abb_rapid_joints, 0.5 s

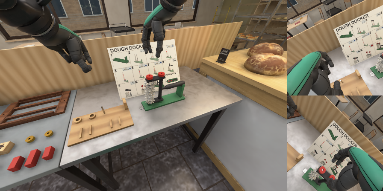R joints 124 17 -78 74 90 -76 21, 602 54 301, 0 1 -100, 77 64 0, 44, tips 15 17 124, 24 76 126, 6 76 125, -10 40 66, -22 39 59. L joints 133 72 -83 125 80 -94 85, 496 243 281, 13 -23 -96, -87 -50 0, 25, tips 16 -19 106, 16 -75 108, 7 -44 74, -10 -40 66, -21 -40 59. Torso joints 134. Base. Head 10 24. Camera 212 16 418, 75 16 -64, 17 -98 -5
T_ROB_R: MoveAbsJ [124.0,17.1,-78.2,74.3,89.9,-75.7,21.3], vmax, fine, tool0;
T_ROB_R: g_MoveTo 43.7;
T_ROB_R: Set_thumb [14.8,17.5,124.0];
T_ROB_R: Set_index [24.1,76.2,125.6];
T_ROB_R: Set_middle [6.2,76.1,125.0];
T_ROB_R: Set_ring [-9.8,40.0,66.1];
T_ROB_R: Set_little [-21.5,38.9,59.4];
T_ROB_L: MoveAbsJ [132.7,72.0,-82.9,124.7,80.1,-93.8,85.1], vmax, fine, tool0;
T_ROB_L: g_MoveTo 25.1;
T_ROB_L: Set_thumb [16.0,-19.1,106.0];
T_ROB_L: Set_index [16.5,-74.5,107.7];
T_ROB_L: Set_middle [6.6,-43.9,74.1];
T_ROB_L: Set_ring [-9.9,-40.1,65.9];
T_ROB_L: Set_little [-21.1,-39.5,59.0];
Set_torso [134.5];
Set_base [0.0,0.0,0.0];
Set_head [10.0,24.0];

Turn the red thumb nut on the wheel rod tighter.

T_ROB_R: MoveAbsJ [125.5,17.0,-76.9,73.3,90.9,-77.9,20.8], vmax, fine, tool0;
T_ROB_R: Set_thumb [14.6,17.6,123.9];
T_ROB_R: Set_index [24.2,76.5,125.6];
T_ROB_R: Set_middle [6.2,76.4,125.0];
T_ROB_R: Set_ring [-9.8,39.8,66.0];
T_ROB_R: Set_little [-21.3,38.9,59.4];
T_ROB_L: Set_thumb [15.9,-19.1,106.0];
T_ROB_L: Set_middle [6.6,-43.9,74.2];
T_ROB_L: Set_ring [-9.9,-40.0,65.8];
T_ROB_L: Set_little [-21.6,-39.6,58.2];
Set_base [0.0,0.1,0.0];
Set_head [9.8,24.0];
